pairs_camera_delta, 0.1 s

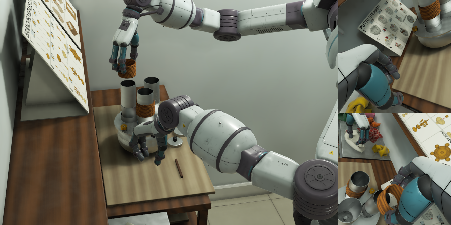R -156 -179 1880, 0 85 52, -49 45 -75, 59, tips 21 18 153, 34 97 155, 9 98 154. L -60 142 1630, 0 85 52, 81 31 -50, 33, tips 22 -31 153, 34 -84 155, 9 -84 154. Base. Camera 1174, 1 -85 -52

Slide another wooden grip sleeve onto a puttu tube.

R: position x=+3 y=+17 z=-12 rotation rx=-0.2 ry=-0.6 rz=-0.5 grip=-14 thumb thumb_x=+2 thumb_y=+21 thumb_z=-3 index index_x=-1 index_y=-11 index_z=-1 middle middle_x=+0 middle_y=-11 middle_z=-2 | L: position x=+0 y=+0 z=+0 rotation rx=+0.0 ry=+0.1 rz=-0.1 grip=-1 thumb thumb_x=+0 thumb_y=+0 thumb_z=+0 index index_x=+0 index_y=-1 index_z=+0 middle middle_x=+0 middle_y=+0 middle_z=+0 | base forward=+0 left=+0 turn_left=+0.0
